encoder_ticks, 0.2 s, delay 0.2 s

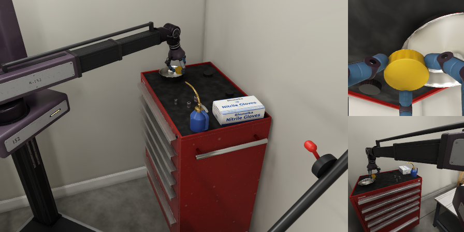R joints -69 187 214 2 -73 -74, 368 858 78, 7 29 -95, -80 59 12, 49, tips 0 -32 146, 28 16 146, -28 16 146. Torso joints 793. Camera 1029 -630 852, -35 75 -56, 91 42 0
1262,187,214,2073,1221,1211,49,0,-32,146,28,16,146,-28,16,146,793

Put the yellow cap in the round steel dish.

1223,174,201,2080,1251,1214,34,0,-23,143,16,9,142,-15,9,141,793
